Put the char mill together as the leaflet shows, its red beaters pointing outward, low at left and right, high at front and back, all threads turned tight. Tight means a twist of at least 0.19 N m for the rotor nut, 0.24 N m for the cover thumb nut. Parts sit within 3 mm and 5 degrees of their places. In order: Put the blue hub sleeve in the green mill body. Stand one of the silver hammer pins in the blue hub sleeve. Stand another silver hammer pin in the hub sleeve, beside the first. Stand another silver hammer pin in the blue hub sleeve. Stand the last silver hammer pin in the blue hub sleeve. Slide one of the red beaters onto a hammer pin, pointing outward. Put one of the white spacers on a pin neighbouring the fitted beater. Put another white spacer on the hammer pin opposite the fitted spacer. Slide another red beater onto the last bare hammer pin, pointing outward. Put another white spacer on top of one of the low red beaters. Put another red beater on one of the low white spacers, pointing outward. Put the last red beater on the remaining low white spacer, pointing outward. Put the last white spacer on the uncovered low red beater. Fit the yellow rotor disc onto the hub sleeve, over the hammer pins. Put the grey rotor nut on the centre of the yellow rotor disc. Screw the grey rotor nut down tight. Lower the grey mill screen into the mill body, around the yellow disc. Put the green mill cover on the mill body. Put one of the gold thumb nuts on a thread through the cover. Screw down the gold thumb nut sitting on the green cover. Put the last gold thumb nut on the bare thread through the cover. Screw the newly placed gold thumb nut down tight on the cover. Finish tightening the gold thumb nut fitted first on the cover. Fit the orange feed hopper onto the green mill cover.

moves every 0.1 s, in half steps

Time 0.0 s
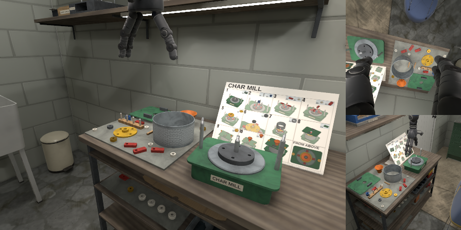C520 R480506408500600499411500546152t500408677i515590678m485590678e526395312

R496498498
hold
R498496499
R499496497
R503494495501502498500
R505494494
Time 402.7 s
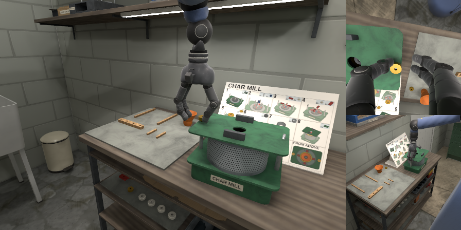C520 R518557403500600500413500550045t500464677i515531678m485531678e497440301

R488498492t500506499
R522496482e500500491
R547496496t500499500e501500512
R552494526e502504541
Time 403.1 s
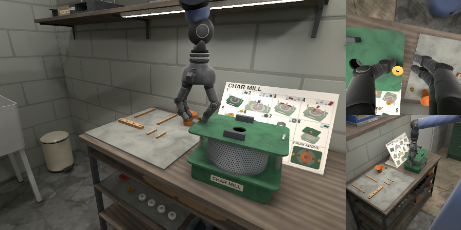C520 R522557402500600500413500550039t500470676i515531678m485531678e497440301

R533496555e501506565
R509498567
R479498552
R462498526
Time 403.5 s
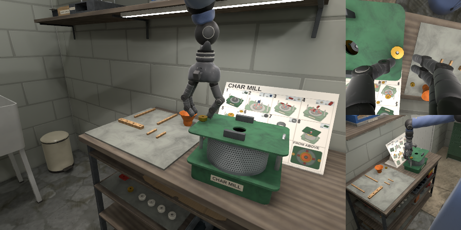C520 R525557414499600500413500550041t500468676i515531678m485531678e497440313

R481496493
R505496471
R507498454
R494498450
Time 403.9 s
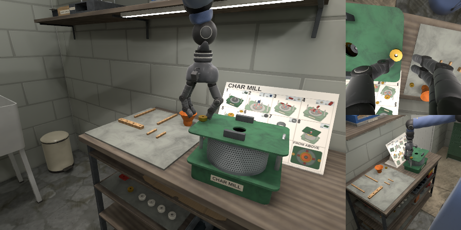C520 R525557410500600500413500549045t500464677i515531678m485531678e497440308

R474496458t500503500e500498464
R461494471t500504500
R454496488t500505499
R460498500t500506499
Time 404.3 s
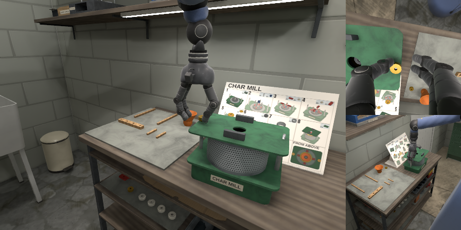C520 R518557403501600500413500550045t500464677i515531678m485531678e497439301

R490498493
R522496482t500504499
R547498496t500501500
R555500519t500499500
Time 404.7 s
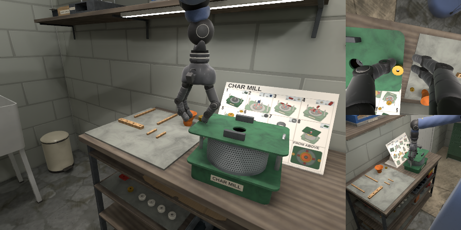C520 R522557402500600500413500550039t500470676i515531678m485531678e497440300

R534500521t500498500
R509498509t500498500
hold
hold
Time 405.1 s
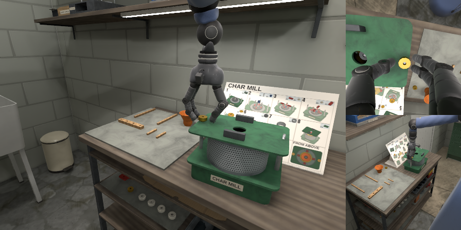C520 R527557405500600500413500550041t500468676i515531678m485531678e497441304

hold
hold
hold
hold
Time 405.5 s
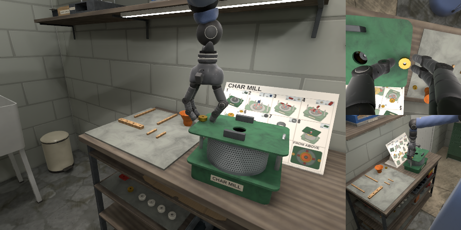C520 R527557405500600500413500550041t500467676i515531678m485531678e497441304

R497494532e499498538
R495490560e497496564
R474494556
R462498528
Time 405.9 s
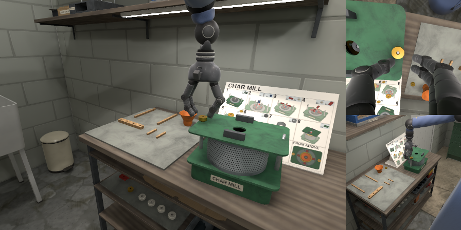C520 R525557414500600500413500550042t500467676i515531678m485531678e497440313

R480498495
R505496471
R507496454t500501500
R494496450
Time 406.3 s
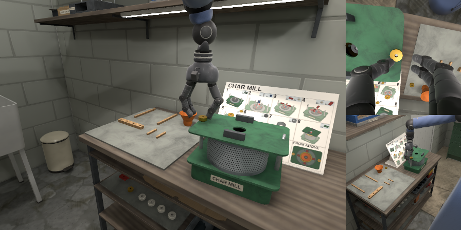C520 R525557410500600500413500549045t500464677i515531678m485531678e497440308

R474496458
R461496471t500505499e500500473
R456498489
R460498500t500506499
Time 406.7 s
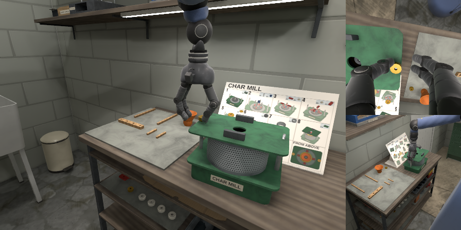C520 R518557403501600500413500550044t500465677i515531678m485531678e497439301

R488496492
R522494482
R547496496t500499500
R552496526
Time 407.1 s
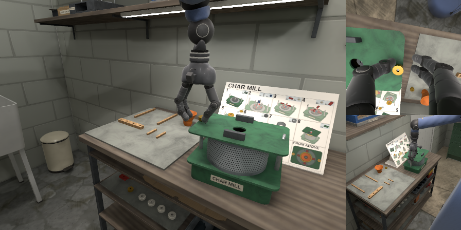C520 R522556402500600500413500550040t500469676i515531678m485531678e497440300

R533496555t500498500e501502570
R509498567e498500571
R479498552
R462498526
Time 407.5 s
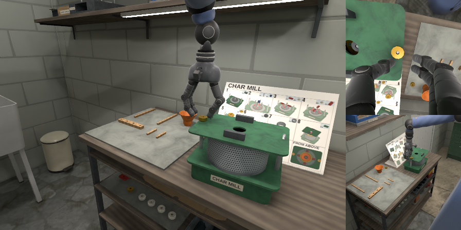C520 R525557414499600500413500550041t500467676i515531678m485531678e497440313

R480496495
R505496471
R507498454
R495498448
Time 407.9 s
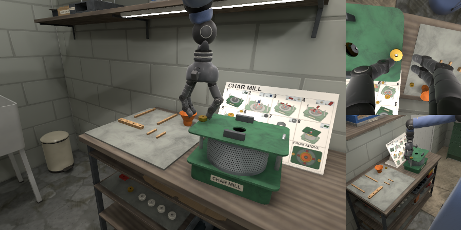C520 R525557410500600500413500549044t500464677i515531678m485531678e497440308

R474498458t500503500
R461498471t500504500e500500473
R456498489t500505500
R460498500
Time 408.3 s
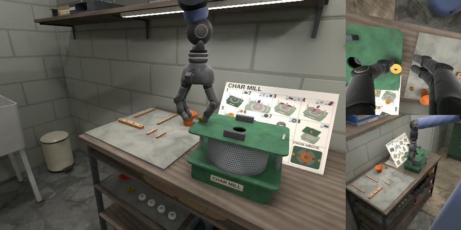C520 R518557403501600500413500550044t500465677i515531678m485531678e497439301

R488496492t500505499
R522494482t500504499
R548498497t500500499
R555502519t500498500
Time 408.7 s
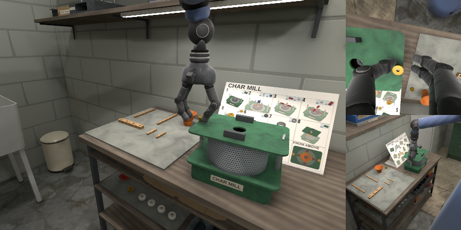C520 R522557402500600500413500550039t500469676i515531678m485531678e497440300

R534500521
R509498509
hold
hold
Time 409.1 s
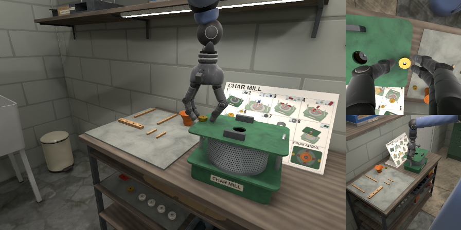C520 R527557405500600500413500550041t500467676i515531678m485531678e497441304

hold
hold
hold
hold
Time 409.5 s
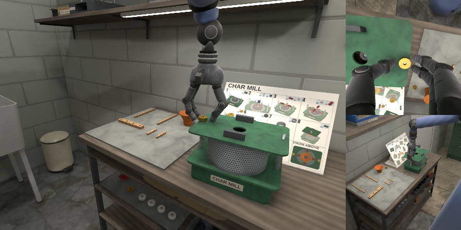C520 R527557405500600500413500550041t500467676i515531678m485531678e497441304

R497492532e499498538
R493490559e497496564
R474494556
R462500530
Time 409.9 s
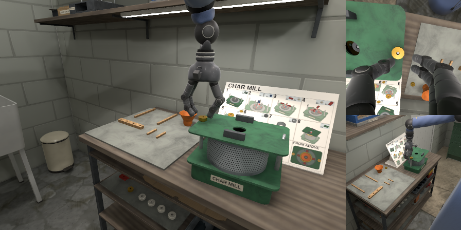C520 R525557414500600500413500550042t500467676i515531678m485531678e497440313

R482498496
R505496471
R507496454
R494498450
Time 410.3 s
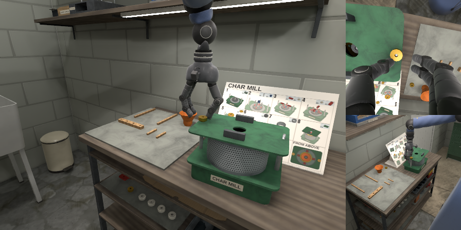C520 R525557410500600500413500549045t500464677i515531678m485531678e497440308

R474496458
R461496471t500504499e500500473
R456496489t500505499
R460498500t500505499
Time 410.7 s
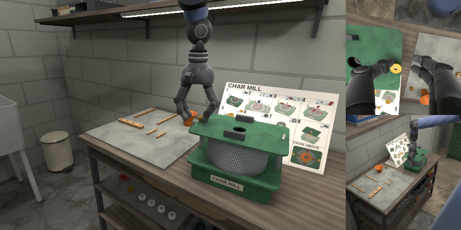C520 R518556403501600500413500550044t500465677i515531678m485531678e497439301

R488498492t500505499
R523496480
R548494497t500500501
R552496526t500498500
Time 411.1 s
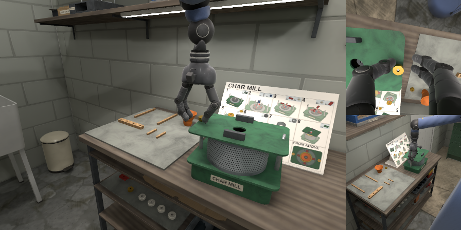C520 R522556402500600500413500550040t500469676i515531678m485531678e497440300

R533498555t500498500e501502565
R507496566
R479496552
R462498526
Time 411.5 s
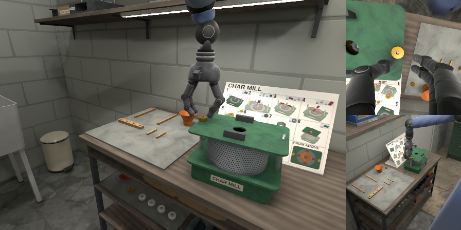C520 R525557414500600500413500550042t500467676i515531678m485531678e497440312

R480498495
R505496471t500501500
R507498454
R494500450
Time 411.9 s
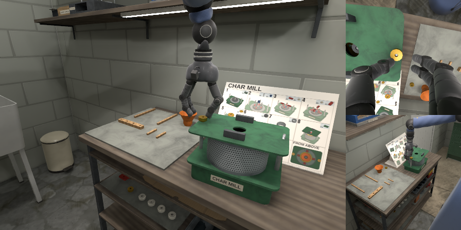C520 R525556410500600500413500549044t500465677i515531678m485531678e497440308

R476500459t500502500e500500464
R461500471t500504500
R454498488
R459498497t500506499
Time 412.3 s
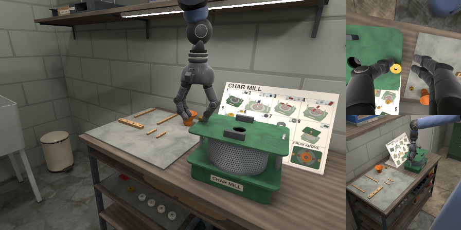C520 R518557403501600500413500550044t500465677i515531678m485531678e497440301

R489496490
R522496482
R548498497t500499500
R555500520
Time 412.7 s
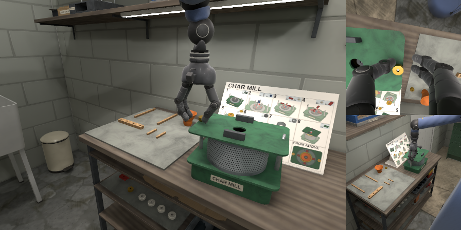C520 R522556402500600500413500550040t500469676i515531678m485531678e497440300

R534500521
R509498509
hold
R496494498
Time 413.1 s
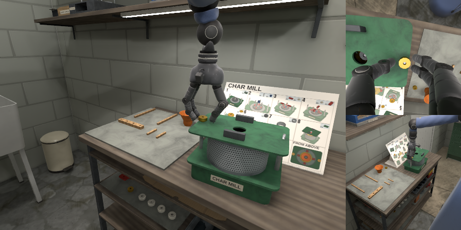C520 R527557405500600500413500550041t500468676i515531678m485531678e497441304

hold
hold
hold
hold
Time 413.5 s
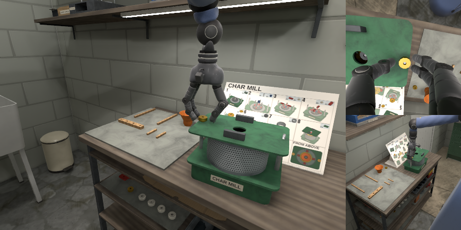C520 R527557405500600500413500550041t500468676i515531678m485531678e497441304

R496492500
R496488500
R491482504500504500500e498492508
R486476511500506500500
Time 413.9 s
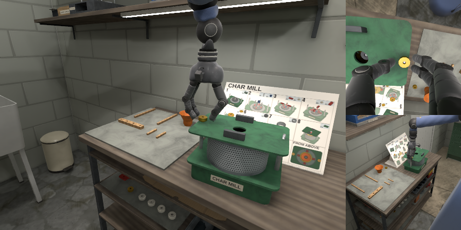C520 R526555405500600500414500551041t500468676i515531678m485531678e497440304

R476474517500508500500
R467476522500512500500
R458482530500516500500
R454492539500522500500e495486538
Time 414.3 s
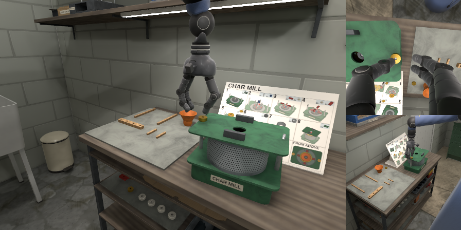C520 R520551410500600500419500559041t500468676i515531678m485531678e497438306

R454506548500526500500e492480552
R454514556500530500500e496496558
R464530563500532500500
R480542571502534501500
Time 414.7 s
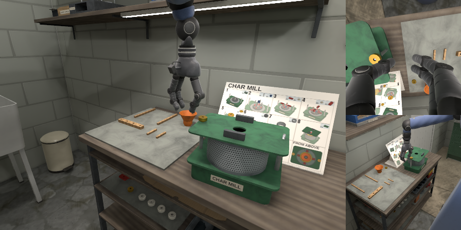C520 R512555421501600500434501575041t500468676i515531678m485531678e495436319

R498550575502536501500
R513554578500538500500
R524550577500536500500e493548586
R536540576503534499500e489544584
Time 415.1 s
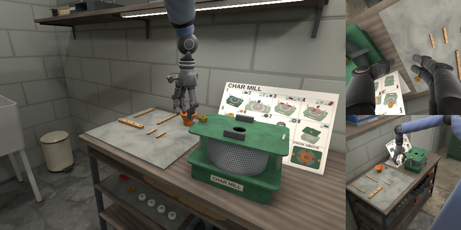C520 R514567438499600499457501590041t500468676i515531678m485531678e495446337

R543532571504532497500
R544528564502528496500
R545526563501528498500
R545526563501528498500
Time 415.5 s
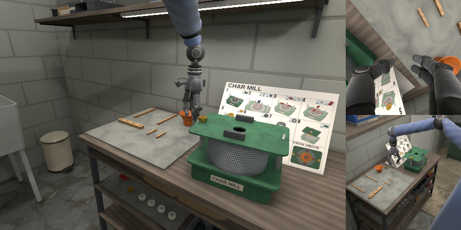C520 R524574454499600499479500598041t500468676i515531678m485531678e491455355

R544528560502526496500
R542530559502524496500
R539532555501524498500
R537534552501524498500
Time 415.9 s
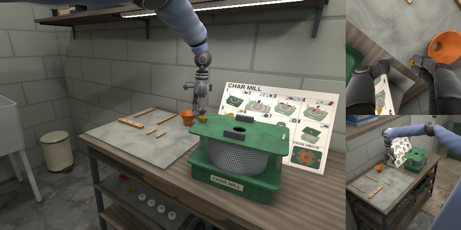C520 R533582467499600500498500600041t500468676i515531678m485531678e483466374

R532534543500520496500
R525532535500516496500
R516526521502510496500e453552568
R507522513502504496500e463542547
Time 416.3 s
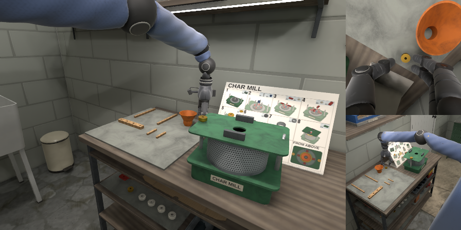C520 R539590475499600500511500599041t500468676i515531678m485531678e472478390

R504514502
R496510498
hold
hold
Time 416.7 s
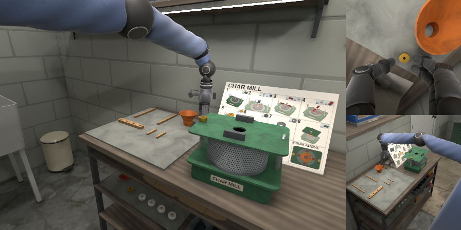C520 R540592476500600500511500599041t500468676i515531678m485531678e471480392

hold
hold
hold
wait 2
R493516496500502500500
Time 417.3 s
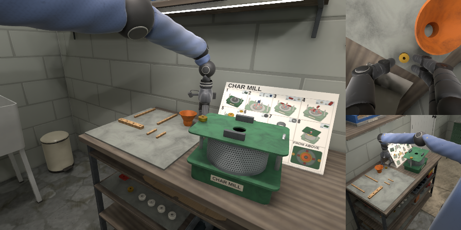C520 R540592476500600500512500599041t500468676i515531678m485531678e471480392

R491532496
R488536496
R493524496
R493512496
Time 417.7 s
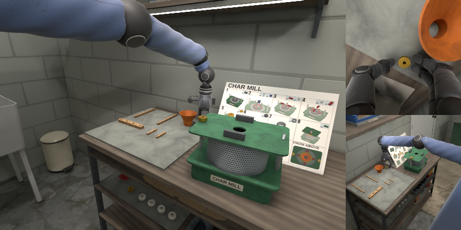C520 R540600476500600500512500599041t500468676i515531678m485531678e469486394

hold
hold
hold
Rt500504500i500495500m500496500
hold
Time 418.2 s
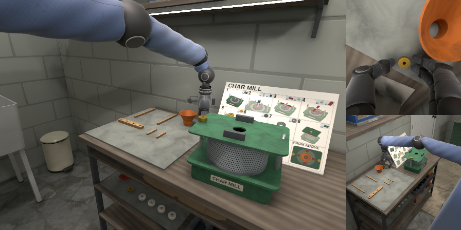C520 R540600476500600500512500599038t500469676i515529678m485530678e469486394

Rt500504500i500495500m500496500
Rt500504500i500495500m500496500
Rt500504500i500495500m500496500
Rt500504500i500495500m500496500
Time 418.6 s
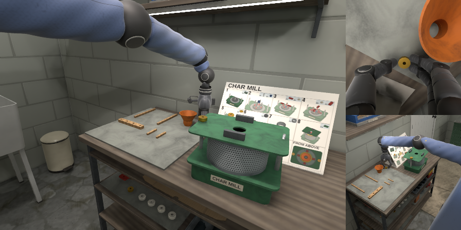C520 R540600476500600500512500599028t500473676i515524678m485525678e469486394

Rt500504500i500495500m500496500
Rt500504500i500495500m500496500
Rt500501500i500499500m500496500
Ri500499500m500500501
Rt500504498i500496498m500498499
Rt500508497i500493498m500495498
Rt500510496i500492497m500493497
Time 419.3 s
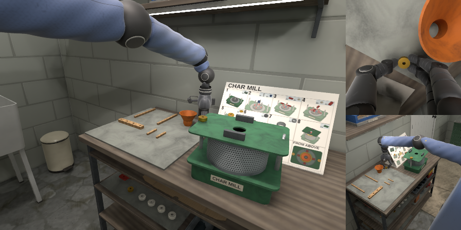C520 R540600476500600500512500599023t500476676i515521678m485522678e469486394

Rt500509497
R494496495
R494492495
R494484495
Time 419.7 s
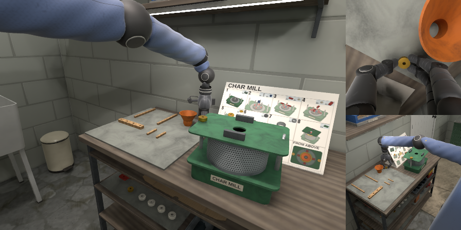C520 R540600476500600500512500599022t500476676i515520678m485521677e469486394

R490474493
R487468485
R483460476
R476452468
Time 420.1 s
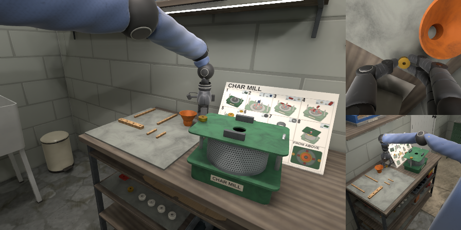C520 R538593474501600500512500599022t500476676i515520678m485521677e475479386

R467448459
R461448449
R454448444499502502500e542458420
R453450441e534456423
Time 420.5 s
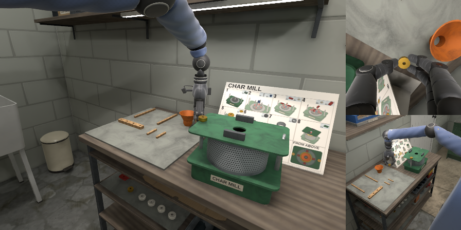C520 R531583463501600500513499599022t500476676i515520678m485521677e487467366

R454452439e524446434
R454458435e520452432
R458454437e520462434
R464458433e518472433
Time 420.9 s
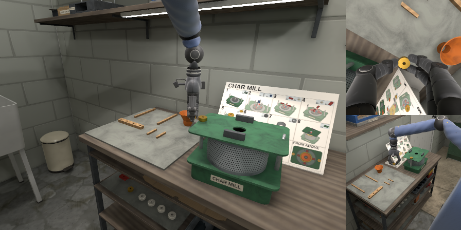C520 R521573450501600500513499599022t500476676i515520678m485521677e493455348

R472456435499502502500e514470436
R480452432e506450438
R491444428e503446441
R507438428498502504500e503460435
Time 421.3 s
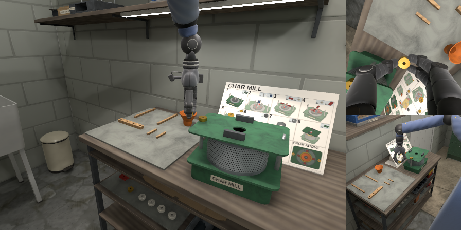C520 R518564434502600501514499599022t500476676i515520678m485521677e495445332

R526442426e504474433
R546450425e503482439
R563458427e502486452
R574466427497502501500e502492456
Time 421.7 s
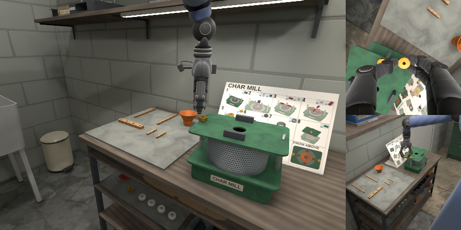C520 R527553418500600500514500599022t500476676i515520678m485521677e496439317

R580474428e502498461
R582482425e502502465
R587492420498502499500e503508468
R589498419e503510472
